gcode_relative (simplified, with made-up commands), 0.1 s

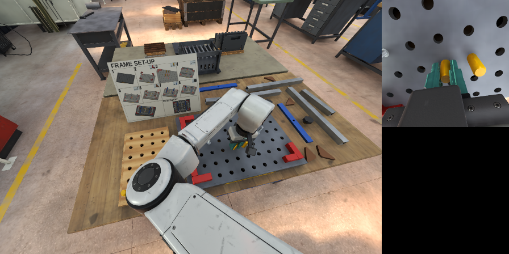R 721 -61 37, 0 0 -100, -6 -100 0, 18. Base. Head -12 55. Camera 513 180 541, 56 -12 -82, -21 -98 0

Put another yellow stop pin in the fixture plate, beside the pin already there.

G91 G1 X0.0 Y0.0 Z0.0 A0.0 B0.0 C0.0 S33.2
